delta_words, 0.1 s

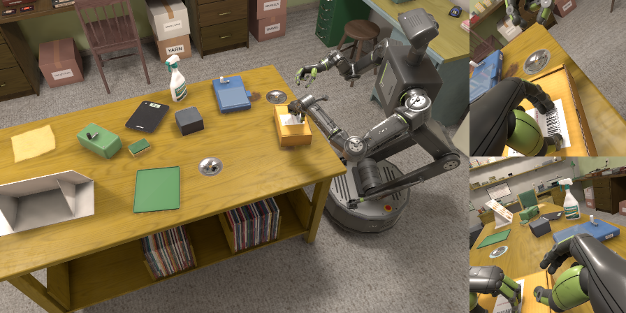R 309 1181 1475, -41 53 -74, -91 -18 37, 26, tips 16 26 125, 23 68 126, 6 67 125, -10 40 66, -22 39 59. L 286 1278 1340, 9 100 4, 30 1 -95, 39, tips 15 -20 124, 23 -74 126, 6 -74 125, -10 -40 66, -21 -39 59. Base. Camera 2125, -2 76 65, 100 3 0

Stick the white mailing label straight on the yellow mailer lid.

R right 0 open 1t500500500i500500499m500500500r500500500l500500500 L left 2 up 19 near 6 ccw 1 open 1t500500500i500499500m500499501r500500500l500500500 B500500500
